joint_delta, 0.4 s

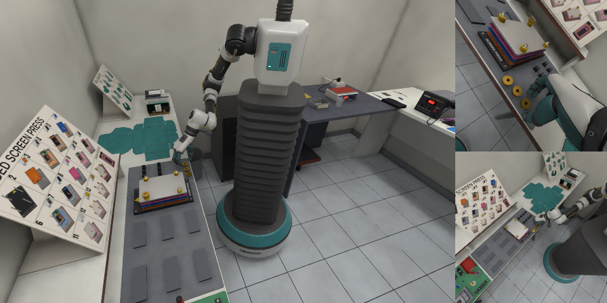R joints -34 27 117 -11 -58 61, 264 -387 31, 0 0 -100, 79 -61 0, 39, tips 14 20 125, 24 73 125, 6 74 125, -10 40 66, -21 39 60. Torso joints 445. Base. Camera 1037 -66 702, -79 -11 -60, -16 99 3

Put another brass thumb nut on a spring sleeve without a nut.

R512477466488526488499t500500500i500501501l501500499
